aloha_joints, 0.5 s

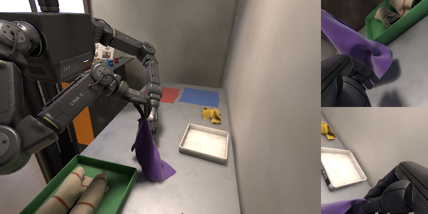R joints 34 44 -51 138 22 -77 46, 436 -80 1048, 21 9 -97, 88 41 23, 0, tips 14 32 106, 18 42 105, 5 41 106, -11 39 102, -23 39 92. L joints 58 45 -99 104 81 -24 -29, 402 56 872, 2 -14 -99, -17 97 -14, 43, tips 12 -11 104, 18 -67 105, 3 -67 105, -10 -68 102, -23 -70 92. Torso joints 830. Base. Camera 627 -608 1383, -21 85 -48, 97 26 3
[1.021, 0.794, -1.729, 1.823, 1.406, -0.417, -0.510, 0.54, 0.012, -0.011, 0.104, 0.018, -0.067, 0.105, 0.003, -0.067, 0.105, -0.010, -0.068, 0.102, -0.023, -0.070, 0.092, 0.589, 0.762, -0.895, 2.405, 0.387, -1.348, 0.799, 0.00, 0.014, 0.032, 0.106, 0.018, 0.042, 0.105, 0.005, 0.041, 0.106, -0.011, 0.039, 0.102, -0.023, 0.039, 0.092, 0.830, 0.000, 0.000, 0.000]

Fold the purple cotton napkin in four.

[1.020, 0.794, -1.729, 1.823, 1.407, -0.417, -0.511, 0.54, 0.013, -0.011, 0.104, 0.018, -0.067, 0.105, 0.003, -0.067, 0.105, -0.010, -0.068, 0.102, -0.023, -0.070, 0.092, 0.753, 0.736, -0.865, 2.352, 0.432, -1.292, 0.809, 0.00, 0.016, 0.064, 0.092, 0.016, 0.026, 0.098, 0.004, 0.032, 0.101, -0.011, 0.039, 0.102, -0.023, 0.040, 0.092, 0.830, 0.000, 0.000, 0.000]
